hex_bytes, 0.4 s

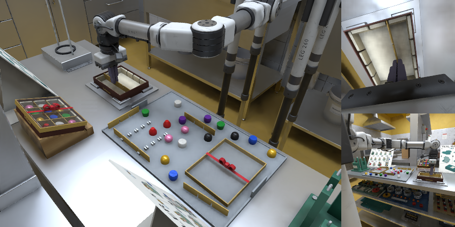R -214 560 887, 0 100 0, -71 0 -71, 1. Camera 604, 0 63 77, 100 -1 0

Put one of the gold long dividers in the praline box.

803802855800800800FF6
